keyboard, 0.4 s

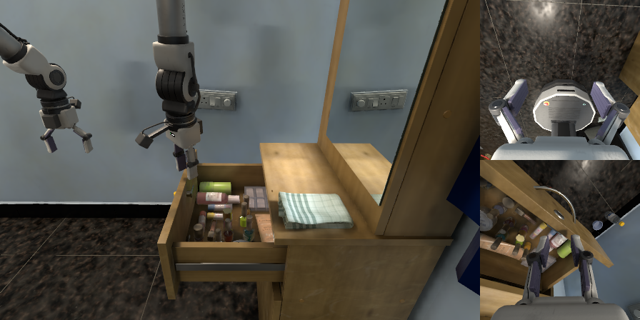R -133 335 571, -2 99 13, -70 -10 71, 35. L -504 354 701, 0 100 0, 100 0 0, 96. Camera 1009, 0 48 88, 100 -1 0

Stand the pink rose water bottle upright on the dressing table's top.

R> d43 f8 w20 k6 e14 j4 x1
